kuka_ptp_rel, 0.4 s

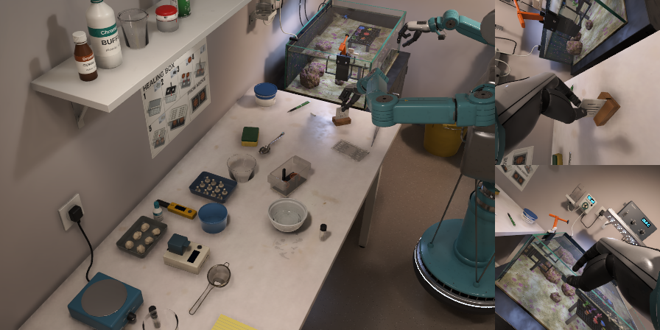R joints 48 62 -25 104 63 -45 8, 626 -333 197, 43 15 -89, 84 30 46, 4, tips 15 33 124, 16 61 125, 7 43 74. L joints 91 27 -91 90 37 -64 32, 650 120 73, 26 37 -89, -82 57 0, 0, tips 15 -39 124, 16 -52 125, 7 -44 71. Torso joints 212. Base. Camera -218 1809 1288, 49 -60 -63, -78 -63 -2

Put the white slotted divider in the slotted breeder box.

R: PTP_REL {A1 -0.08, A2 0.00, A3 -0.01, A4 0.00, A5 -0.03, A6 0.06, A7 0.00}
R: GRIP(4.5)
L: PTP_REL {A1 6.45, A2 0.92, A3 2.03, A4 2.68, A5 6.96, A6 -4.50, A7 -2.84}
L: SET_middle({middle_x 0.0, middle_y -0.1, middle_z -3.8})
